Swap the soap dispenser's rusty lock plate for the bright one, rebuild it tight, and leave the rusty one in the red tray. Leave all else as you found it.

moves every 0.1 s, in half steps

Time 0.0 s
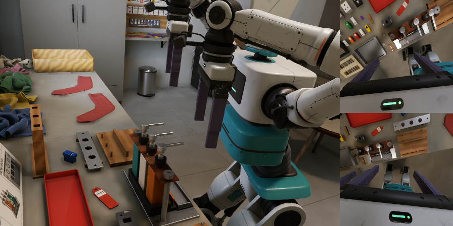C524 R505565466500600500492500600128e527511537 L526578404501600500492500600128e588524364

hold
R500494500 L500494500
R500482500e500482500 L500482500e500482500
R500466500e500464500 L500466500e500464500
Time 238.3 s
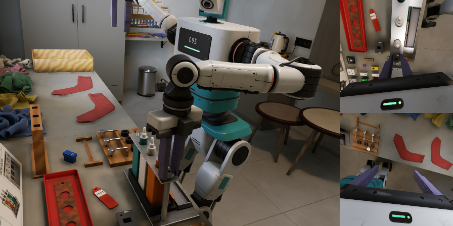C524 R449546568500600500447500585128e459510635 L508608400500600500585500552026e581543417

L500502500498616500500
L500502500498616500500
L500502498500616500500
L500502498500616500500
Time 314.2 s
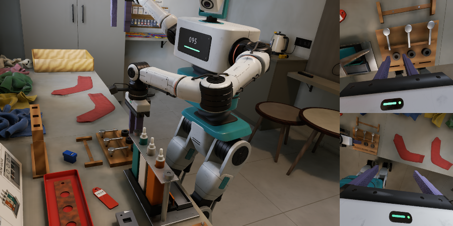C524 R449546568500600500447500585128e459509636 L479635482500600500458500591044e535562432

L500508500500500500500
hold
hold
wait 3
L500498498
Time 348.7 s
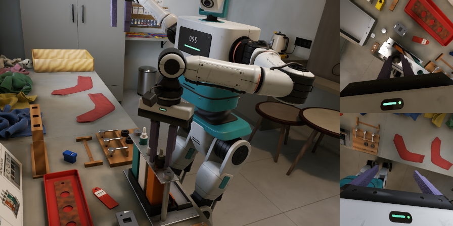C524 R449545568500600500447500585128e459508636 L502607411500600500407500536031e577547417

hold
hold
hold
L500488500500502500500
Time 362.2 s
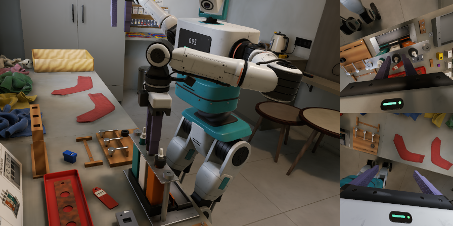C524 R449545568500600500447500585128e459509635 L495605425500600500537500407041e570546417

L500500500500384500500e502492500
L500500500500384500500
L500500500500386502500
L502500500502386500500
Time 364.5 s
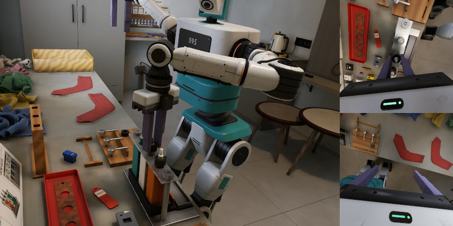C524 R449545568500600500447500585128e459509635 L496605425500600500575500566031e570545417

L500500500498614500500
L500500500498614500500e500498500
L500500500498616500500
L500500500498616500500
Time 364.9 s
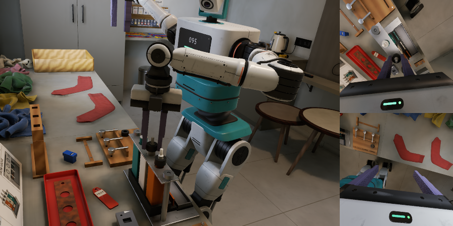C524 R449545568500600500447500585128e459509636 L496605425500600500599500484031e570545417

L500500500498616500500
L500500498500616500500
L500500498500614500500e502498500
L500500500498614502500
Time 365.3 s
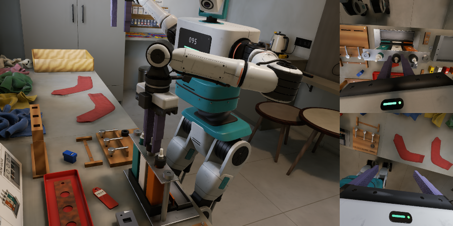C524 R449546568500600500447500585128e459509636 L496605425500600501551500414031e570545417

L500500500498616502500
L500500500498616500500
L500500500498614500500
L500500500500614500500e502496500
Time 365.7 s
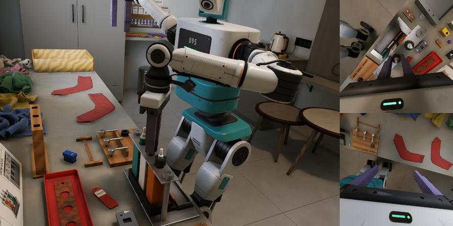C524 R449545568500600500447500585128e459509635 L496605425500600500465500406031e570546417

L500500498500616500500
L500500498498616502500
L500500500498616502500
L500500500498616500500
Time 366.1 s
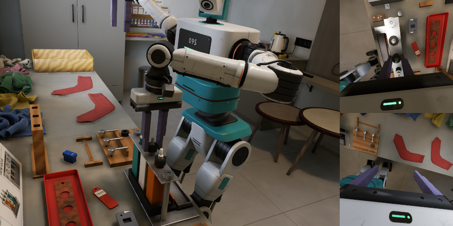C524 R449545568500600500447500585128e459509635 L496605425500600501405500468031e570546417

L498500500498616500500
L498500500498614502500e502494500
L500500500500614502500
L500500498500616502500
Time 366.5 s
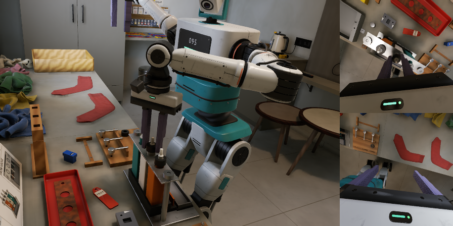C524 R449545568500600500447500585128e459509635 L496606425500600500415500552031e570546417

L498500500498616502500
L498500500498616502500
L498500500500608500500
L500500500500566500500
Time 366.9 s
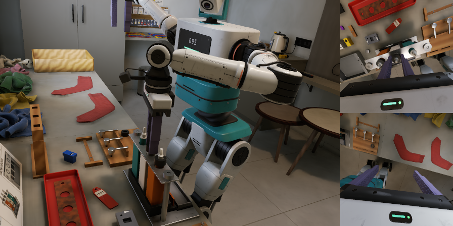C524 R449545568500600500447500585128e459509635 L496606425500600500485500599031e570547417

hold
hold
L500500500500500500500
L498500500500500500510
hold
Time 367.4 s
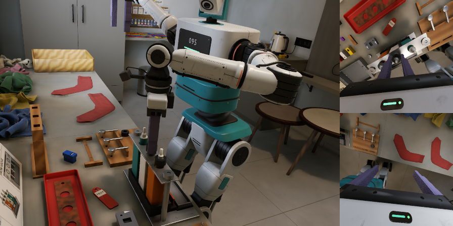C524 R449545568500600500447500585128e459509635 L496606425500600500494500600031e570547417

L500500500
hold
hold
hold
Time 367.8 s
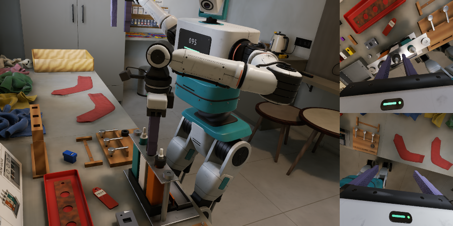C524 R449545568500600500447500585128e459509635 L496606425500600500494500600041e570547417

L500500500500492500500
L500500500500452500500
L500500500500408500500e502492500
L500500500500388500500
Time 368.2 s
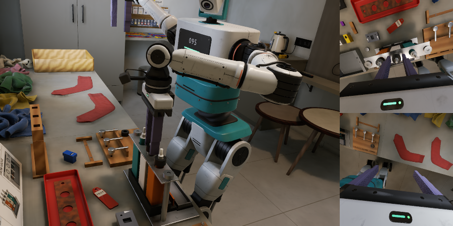C524 R449545568500600500447500585128e459509635 L496606425500600500469500595041e570546417

L500500500502386500500
L500500500502386500500
L500500500500384500500
L500500500500384500500
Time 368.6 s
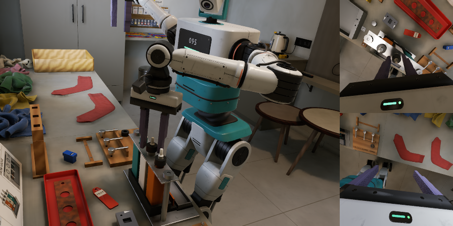C524 R449545568500600500447500585128e459509635 L496606425500600500403500526041e570547417

L500500500500384500500e502494500
L500500500500384500500
L500500500500384502500
L500500500502386502500
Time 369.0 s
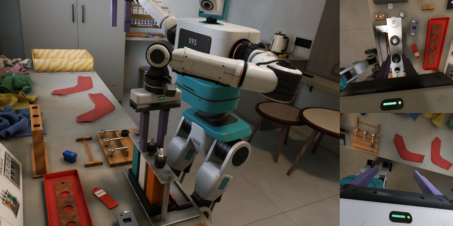C524 R449546568500600500447500585128e459509635 L496606425500600500419500441041e570546417

L500500500502386500500
L500500500500384500500e502492500
L500500502500384500500
L500498500500384500500
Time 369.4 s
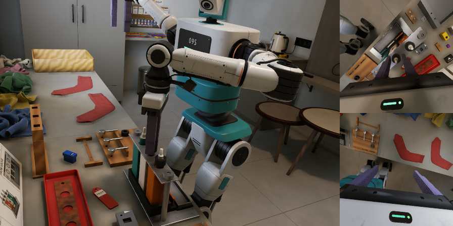C524 R449545568500600500447500585128e459509635 L496606425500600500494500400041e570545417

L500500500500386500500
L500502500500386500500
L500500500502384500500
L500500500502384502500
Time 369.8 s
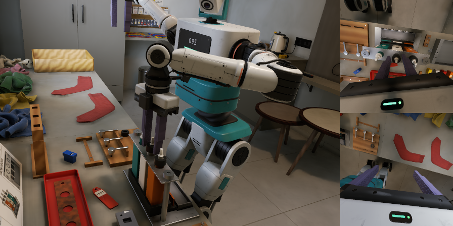C524 R449545568500600500447500585128e459509635 L496606425500600500574500432041e570546417

L500500500500384500500e502492500
L500500500500386500500
L500500500500386500500
L500500500500384500500
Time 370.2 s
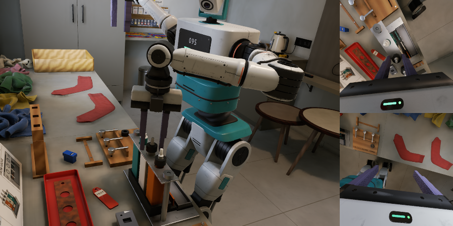C524 R449545568500600500447500585128e459509635 L496606425500600500599500514041e570545417

L500500500500384500500
L500500500502384500500
L500500500502394500500e502492500
L500500500500434500500
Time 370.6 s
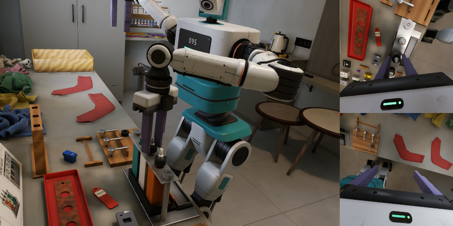C524 R449545568500600500447500585128e459509635 L496606425500600500554500584041e570545417

hold
hold
L500500500500500500500
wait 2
L500500500500500500460
hold
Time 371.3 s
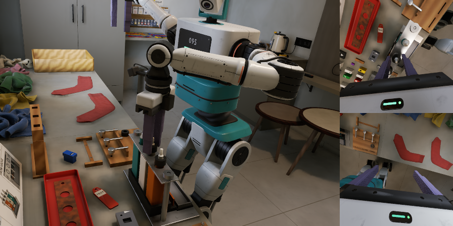C524 R449546568500600500447500585128e459509635 L496606425500600500545500589041e570544417

hold
hold
hold
hold
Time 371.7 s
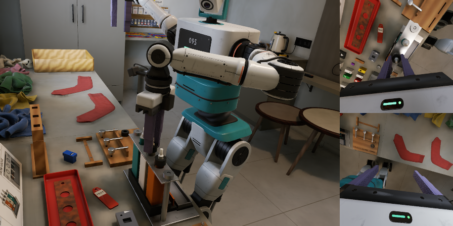C524 R449545568500600500447500585128e459509635 L496606425500600500545500589031e570544417

L500500500500508500500
L500500500500550500500
L500500500500594500500
L500500500500612500500
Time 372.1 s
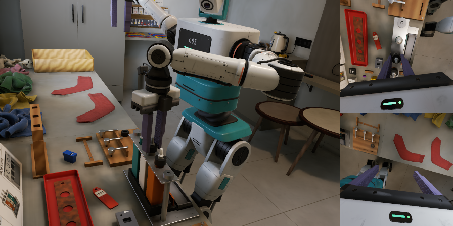C524 R449545568500600500447500585128e459509635 L496606425500600500575500567031e570545417

L500500500500614500500
L500500500498616500500
L500500500498616500500
L500500500498616500500e502494500
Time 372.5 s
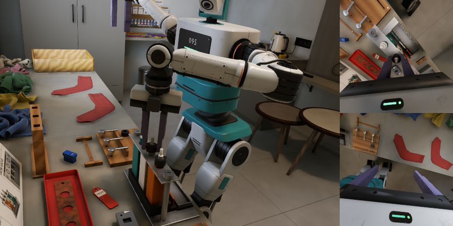C524 R449545568500600500447500585128e459509635 L496606426500600500597500474031e570546417

L500500498498616500500
L500500498498616500500
L500500498498614500500
L500500500498614500500
